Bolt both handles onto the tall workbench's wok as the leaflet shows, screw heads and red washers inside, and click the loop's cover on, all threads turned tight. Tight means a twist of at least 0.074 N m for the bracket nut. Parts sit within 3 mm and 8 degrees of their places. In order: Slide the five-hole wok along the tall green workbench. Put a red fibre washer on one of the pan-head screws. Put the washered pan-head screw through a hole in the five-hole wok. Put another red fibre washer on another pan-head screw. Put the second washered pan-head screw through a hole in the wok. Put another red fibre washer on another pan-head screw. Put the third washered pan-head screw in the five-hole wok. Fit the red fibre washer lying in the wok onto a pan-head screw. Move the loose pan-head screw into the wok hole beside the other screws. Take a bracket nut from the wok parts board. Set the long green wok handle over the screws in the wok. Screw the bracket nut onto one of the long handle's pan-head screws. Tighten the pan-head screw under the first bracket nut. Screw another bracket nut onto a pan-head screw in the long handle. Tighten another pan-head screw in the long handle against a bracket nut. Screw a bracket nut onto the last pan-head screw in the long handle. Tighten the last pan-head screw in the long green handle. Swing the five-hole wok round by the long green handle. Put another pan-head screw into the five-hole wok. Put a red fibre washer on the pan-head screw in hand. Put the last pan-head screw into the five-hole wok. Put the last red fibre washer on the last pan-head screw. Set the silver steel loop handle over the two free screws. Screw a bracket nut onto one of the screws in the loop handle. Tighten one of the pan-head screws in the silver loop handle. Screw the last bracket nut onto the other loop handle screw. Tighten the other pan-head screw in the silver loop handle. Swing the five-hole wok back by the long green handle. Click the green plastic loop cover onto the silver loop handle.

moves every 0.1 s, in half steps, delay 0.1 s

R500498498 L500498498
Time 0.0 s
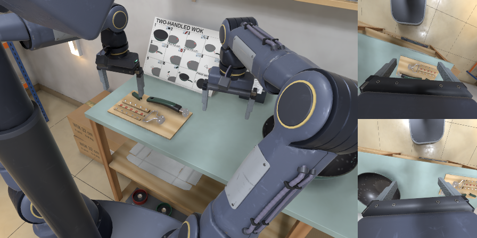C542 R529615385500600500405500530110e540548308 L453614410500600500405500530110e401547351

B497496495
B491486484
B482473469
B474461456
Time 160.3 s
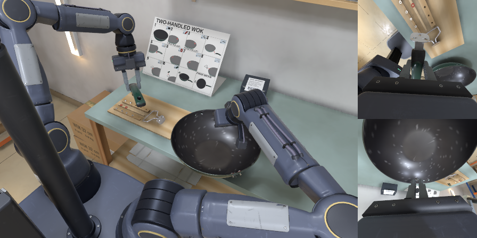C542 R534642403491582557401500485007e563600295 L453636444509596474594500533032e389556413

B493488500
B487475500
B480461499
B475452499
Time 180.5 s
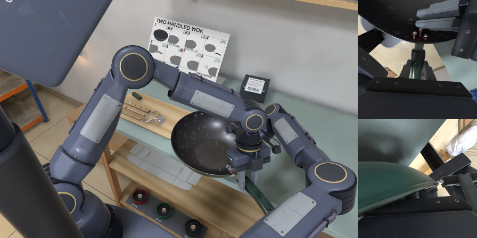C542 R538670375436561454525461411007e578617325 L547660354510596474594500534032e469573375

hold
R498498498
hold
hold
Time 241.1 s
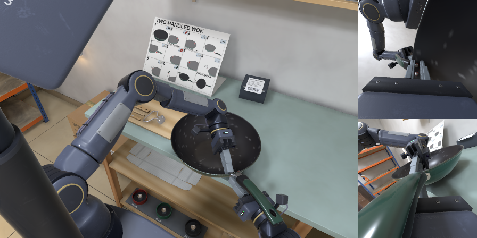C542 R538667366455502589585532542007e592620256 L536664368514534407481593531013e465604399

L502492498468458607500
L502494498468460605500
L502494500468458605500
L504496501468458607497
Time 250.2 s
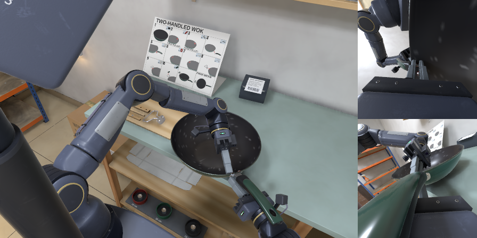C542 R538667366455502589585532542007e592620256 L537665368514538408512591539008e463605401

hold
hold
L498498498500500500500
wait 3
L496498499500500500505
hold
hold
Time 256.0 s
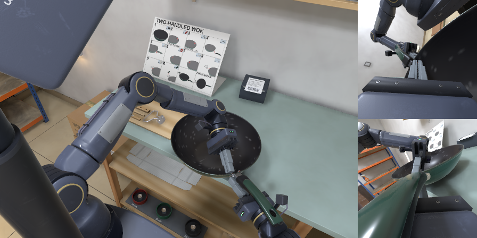C542 R538667366455502589585532542007e592620256 L537663368516529406445582516002e465605399

L502496500472464592500
L504496501472462592500
L504496501472464592497
L502496502472464592500
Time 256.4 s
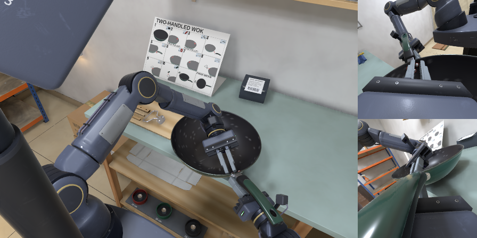C542 R538667366455502589585532542007e592620256 L538663368524522406407532484013e466603398

L502500502474466590500
L500500500484478558500
L500498500494490523500
hold
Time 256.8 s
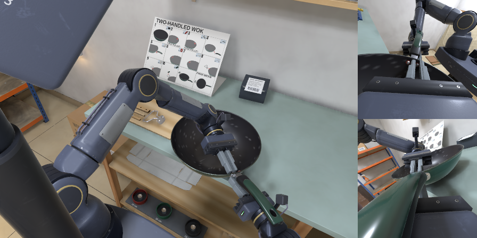C542 R538667366455502589585532542007e592620256 L539663368532522408411474463010e467598396

hold
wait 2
L498500498
L497500496
L497500494
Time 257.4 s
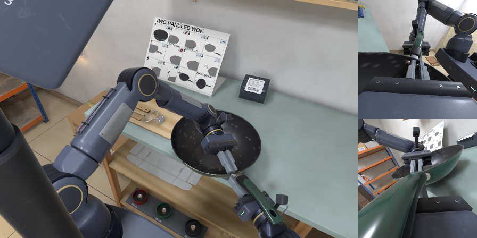C542 R538667366455502589585532542007e592620256 L539663368533522408412473462010e466598396

hold
L497500496
L497500496500500500496
hold
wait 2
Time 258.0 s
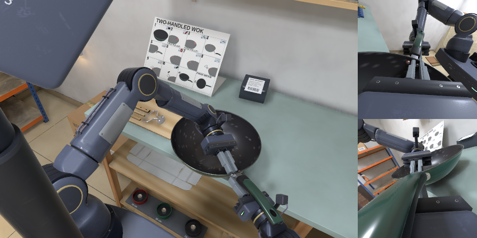C542 R538667366455502589585532542007e592620256 L539663368533522408412473462010e466598396

hold
hold
L497500496501504492500
L495498495513518457500
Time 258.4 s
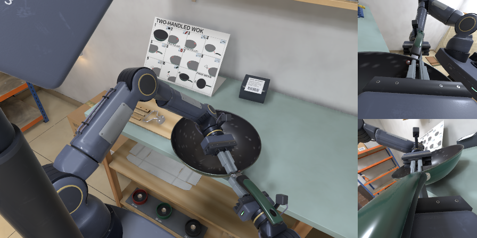C542 R538667366455502589585532542007e592620256 L539663368533522408412473462009e466598396

L493498495524532420500
L493500495531540399500
L491500496532542393500
L491502496530542393500
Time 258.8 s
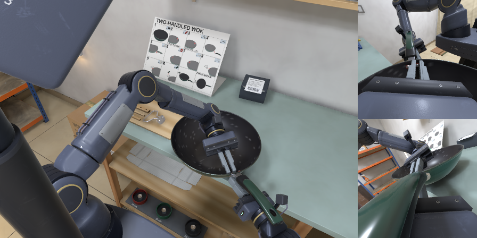C542 R538667366455502589585532542007e592620256 L538663368524523406406530483008e466602398

L491504496530542393500
L493504497531542391500
L493506497532542393500
L495506497532542393500
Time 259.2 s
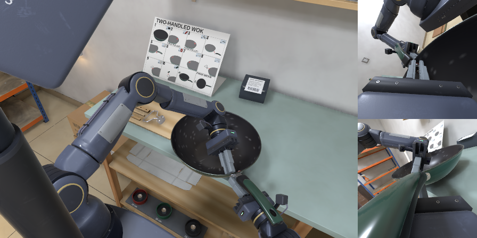C542 R538667366455502589585532542007e592620256 L537664368516530406453586519009e465605400

L495506497529538401500
L497504496519526436500
L497502496507512472500
hold
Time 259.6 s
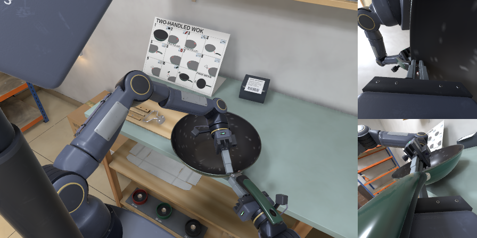C542 R538667366455502589585532542007e592620256 L537665368514537408511591539008e462606401

hold
L497500496500500500505
hold
hold
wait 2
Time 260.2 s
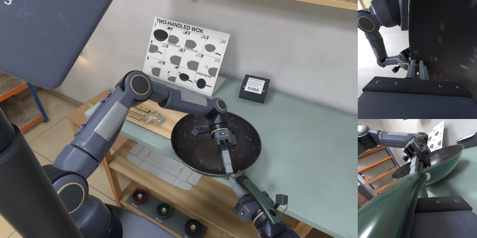C542 R538667366455502589585532542007e592620256 L537665368514537408512591539013e462606402

hold
L498498498499498506500
L496496501489484543500
L496492501476468580500
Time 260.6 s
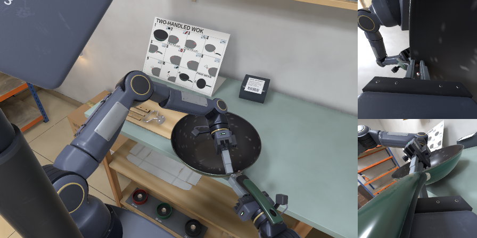C542 R538667366455502589585532542007e592620256 L537665368514537408508592538013e462606401

L498490500469460601500
L500492500468460605500
L502492500468460607500
L502494500468458607500
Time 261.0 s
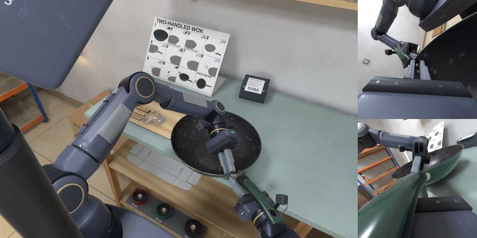C542 R538667366455502589585532542007e592620256 L537663368517527405438578511013e465605400

L502494500468458607500
L504496499468458607497
L504498499468458605500
L504498501471460599500
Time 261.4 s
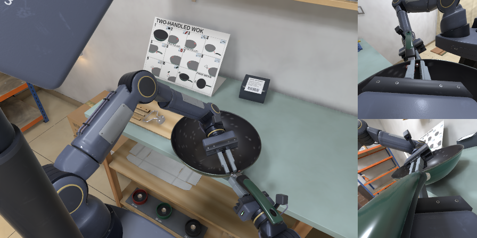C542 R538667366455502589585532542007e592620256 L538663368527522406404512476013e466602398

L500500502481474564500
L498498500492490526500
hold
hold
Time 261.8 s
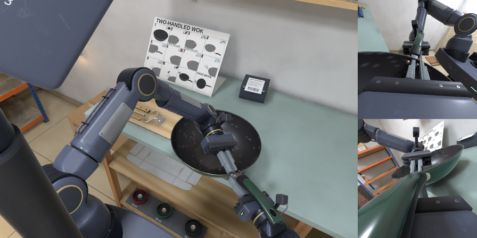C542 R538667366455502589585532542007e592620257 L539663368533522408412472462010e466598396

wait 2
L500500498
L499500496
R496496503 L501502492
R495494507 L500502490
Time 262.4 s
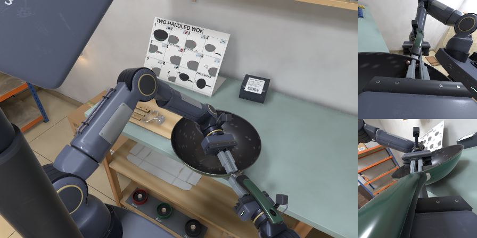C542 R538667366455502589585532542007e592620256 L539663368533522408412473462010e466598396

hold
L500502490500500500496
R493494507
hold
hold
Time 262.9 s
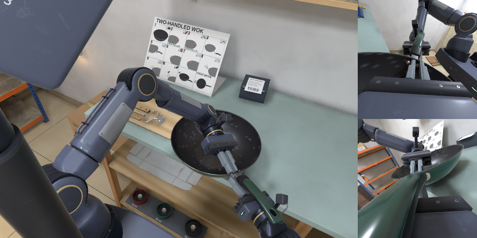C542 R538667366455502589585532542007e592619256 L539663368533523408412473462010e466598396

hold
hold
L500502488501504494500
L498502488511518459500
L496502487522532421500
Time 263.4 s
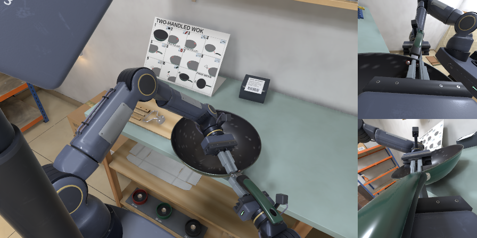C542 R538667366455502589585532542007e592619256 L539663368532522408410477463008e466598396

L494504487529540399500e505528507
L494504487531542391500
L494506487533544390500
L494506487531542391500
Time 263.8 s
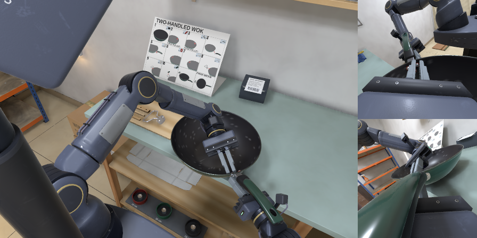C542 R538667366455502589585532542007e592619256 L538663368522524405412547491009e466603398

L494506487531544391500
L494506489532544393500
L496508489532544395500
L496508491529540401500
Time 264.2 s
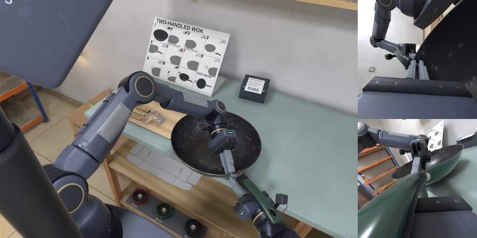C542 R538667366455502589585532542007e592619256 L537664368515533407471592527008e465605400

L498506490519528434500
hold
L498504488
hold
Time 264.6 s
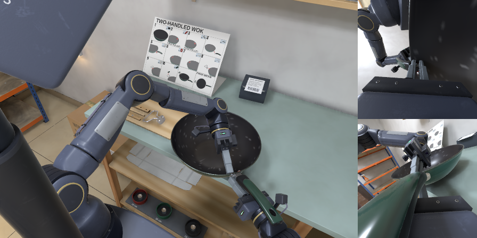C542 R538667366455502589585532542007e592619257 L537665368514538409511591539008e463606401

L498504488500502500505
R496496503
R498498500 L496502489497498507500
L495498495487484541500
R498498500 L494492501476470580500
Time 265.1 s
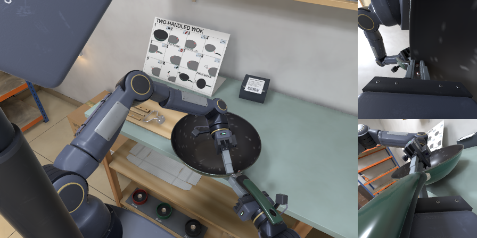C542 R538667366455502589585532542007e592619256 L537665368515537408507592538013e463606401

L496492503469462601500
L498492502468460603500
L502492500468458607500
L502492500468460605500
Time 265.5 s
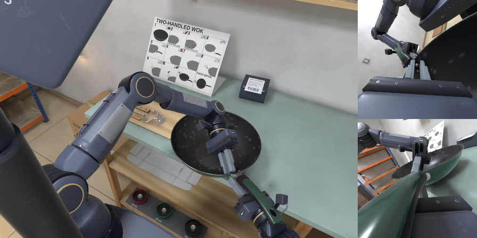C542 R538667366455502589585532542007e592620257 L537663368518527405437577510013e465605400

L504494499468460605500
L504496499468460605497
L504498499468458605500
L502500502471460599500
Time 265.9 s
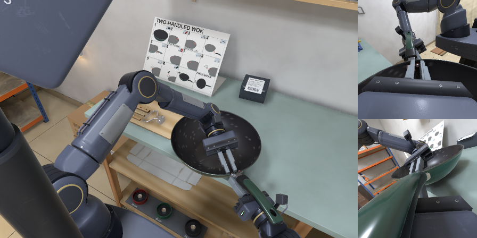C542 R538667366455502589585531542007e592620257 L538663368527522406404512476013e466602398

L500500502481474564500
L500498500492490526500
L498498500
hold
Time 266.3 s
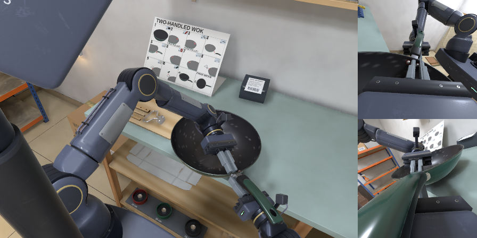C542 R538667366455502589585531542007e592620257 L539663368533522408412472462010e466598396

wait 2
L497500496
L499500494
R496496503 L501500492
R495494507 L500502490
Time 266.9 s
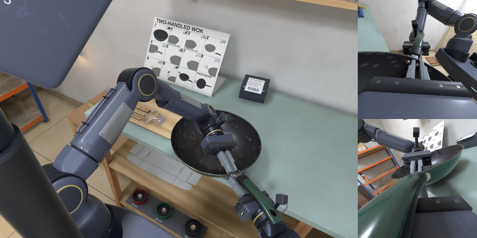C542 R538667366455502589585531542007e592620257 L539663368533522408412473462010e466598396

hold
L500502490500502500496
hold
hold
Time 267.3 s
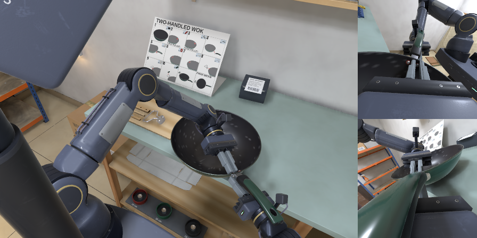C542 R538667366455502589585532542007e592619257 L539663368533522408412473462010e466598396

hold
hold
hold
L498502488501504492500
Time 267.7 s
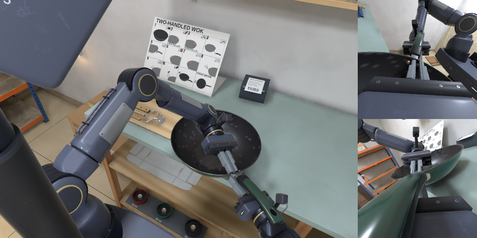C542 R538667366455502589585532542007e592619257 L539663368533522408412473462008e467598396

L496502489513516457500
L494502487524532420500
L494502487530542397500
L494502487530544393500
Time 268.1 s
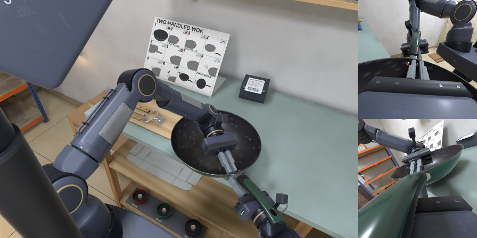C542 R538667366455502589585532542007e592619257 L539663368529522407405501470008e466600397

L494502487529544391500
L492504487531542391500
L492504487532542393500
L494506489532544393500
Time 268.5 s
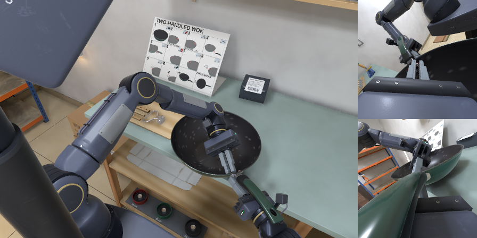C542 R538667366455502589585532542007e592619257 L538664368519526405429570505008e465605399

L494508491532544393500
L496508491530542397500
L496506491519528436500
hold
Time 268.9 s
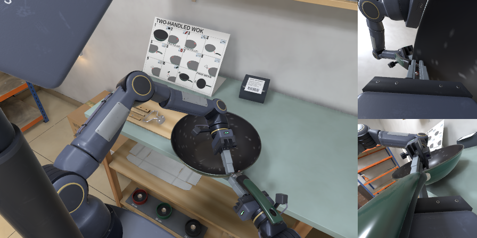C542 R538667366455502589585532542007e592619257 L537665368515536408499593536008e463606401

hold
hold
R496496503 L496504489500502498505
R498498498 L496502491497500507500
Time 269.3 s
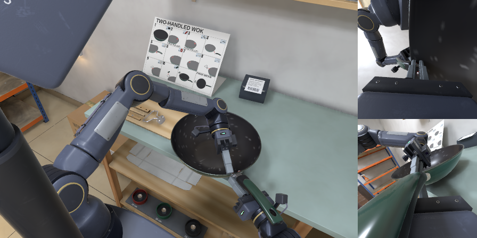C542 R538667366455502589585532542007e592619257 L537665368515538408511591539008e462606401

L495498495487486543500
L494492499476470582500
L496490503470460603500
L498490502468460605500
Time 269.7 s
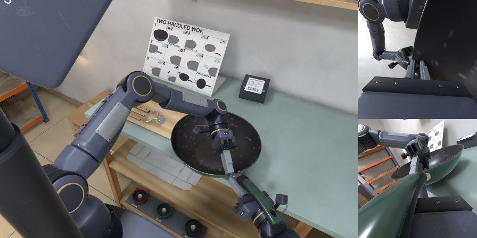C542 R538667366455502589585532542007e592620257 L537664368514533407482593531013e464606401

L502492500468460603500
L502494498468458607500
L504496499470458605500
L504496499468460605497e510478486
